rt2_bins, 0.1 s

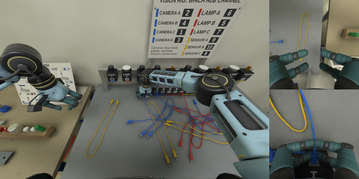R 562 -73 28, 4 0 -100, -4 100 0, 0, tips 19 -5 107, 19 6 107, -19 13 108, -19 -12 108. L 343 288 237, 0 0 -100, 0 100 0, 25, tips 19 21 109, 19 -21 109, -19 -21 109, -19 21 109. Base. Head 0 47. Camera 128 1 574, 69 0 -73, 0 -100 0

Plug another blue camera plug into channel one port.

0 124 128 132 128 128 128 255 128 120 131 128 136 133 128 135 133 128 121 133 129 128 128 128 128 128 196 128 128 128 128 128 128 128 128 128 128 128 128 128 128 128 128 128
